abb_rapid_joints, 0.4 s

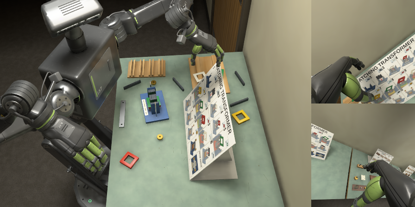R joints 36 115 14 108 117 -94 22, 291 -398 499, 0 0 -100, 100 0 0, 96, tips 15 -12 123, 21 106 124, 4 106 125, -13 107 122, -28 104 102. L joints 105 48 -74 120 73 -104 84, 456 182 351, 4 -5 -100, -96 -30 -3, 79, tips 15 0 125, 24 -94 126, 7 -94 126, -10 -41 66, -21 -40 59. Torso joints 446. Base. Camera 680 -733 1234, -29 57 -77, 92 37 -6
T_ROB_R: MoveAbsJ [36.0,114.6,13.8,107.5,117.3,-93.7,21.7], vmax, fine, tool0;
T_ROB_R: g_MoveTo 96.0;
T_ROB_R: Set_thumb [15.0,-12.1,123.1];
T_ROB_R: Set_index [21.1,105.7,124.2];
T_ROB_R: Set_middle [4.0,106.3,125.3];
T_ROB_R: Set_ring [-12.5,106.7,121.6];
T_ROB_R: Set_little [-28.2,104.4,102.2];
T_ROB_L: MoveAbsJ [104.8,47.7,-73.8,120.0,72.8,-103.6,84.5], vmax, fine, tool0;
T_ROB_L: g_MoveTo 78.8;
T_ROB_L: Set_thumb [15.2,0.0,124.8];
T_ROB_L: Set_index [23.7,-93.7,125.7];
T_ROB_L: Set_middle [6.7,-93.7,125.7];
T_ROB_L: Set_ring [-9.7,-40.8,66.3];
T_ROB_L: Set_little [-21.0,-39.5,59.3];
Set_torso [445.7];
Set_base [0.0,0.0,0.0];

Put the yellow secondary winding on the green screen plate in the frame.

T_ROB_R: MoveAbsJ [37.1,114.3,13.6,107.7,117.3,-94.4,21.8], vmax, fine, tool0;
T_ROB_R: Set_thumb [14.9,-12.0,123.1];
T_ROB_R: Set_index [21.1,105.6,124.3];
T_ROB_L: MoveAbsJ [105.1,47.8,-73.6,120.8,73.1,-104.1,85.1], vmax, fine, tool0;
T_ROB_L: g_MoveTo 78.6;
T_ROB_L: Set_index [23.7,-93.9,125.7];
T_ROB_L: Set_middle [6.7,-93.9,125.7];
T_ROB_L: Set_little [-20.8,-39.7,59.3];
Set_base [24.5,13.1,-1.5];
